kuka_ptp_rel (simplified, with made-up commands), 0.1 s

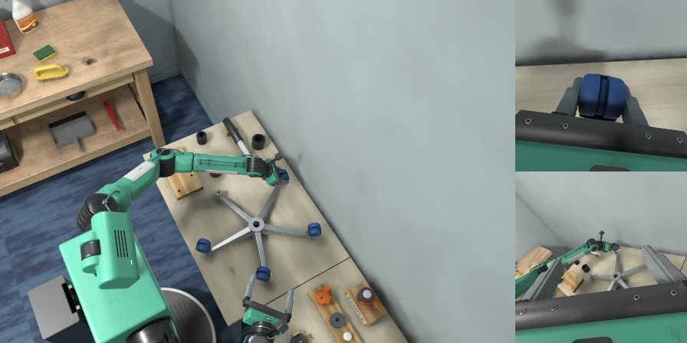R joints 12 72 24 143 -83 50 30, 429 -246 530, 66 71 -22, 64 -70 -32, 110. L joints 55 32 -64 68 45 -42 -157, 827 243 69, 67 -17 -73, -26 -97 -1, 49. Torso joints 711. Base. Camera 182 -493 1781, 28 41 -87, 86 -51 4

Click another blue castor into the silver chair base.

L: PTP_REL {A1 -0.20, A2 -0.28, A3 -0.09, A4 -0.61, A5 -0.06, A6 0.50, A7 -0.15}
L: GRIP(36.4)
